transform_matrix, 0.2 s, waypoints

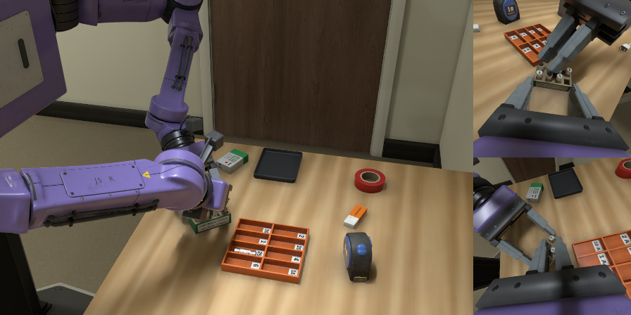R 526 44 856, -4 71 -71, 100 6 0, 17. L 491 62 821, 63 -56 -54, -66 -75 0, 72. Camera 878 -688 1486, -32 77 -55, 93 38 -1
right matrix: -0.044 0.998 -0.044 0.526 0.705 0.062 0.707 0.044 0.708 0.001 -0.706 0.856; gripper: 0.017
left matrix: 0.407 -0.663 0.629 0.491 -0.362 -0.749 -0.555 0.062 0.839 -0.002 -0.544 0.821; gripper: 0.072

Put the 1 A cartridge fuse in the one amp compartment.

right matrix: -0.043 0.998 -0.043 0.526 0.705 0.061 0.706 0.044 0.708 0.000 -0.707 0.853
left matrix: 0.406 -0.662 0.629 0.491 -0.362 -0.749 -0.555 0.062 0.839 -0.002 -0.544 0.822; gripper: 0.062
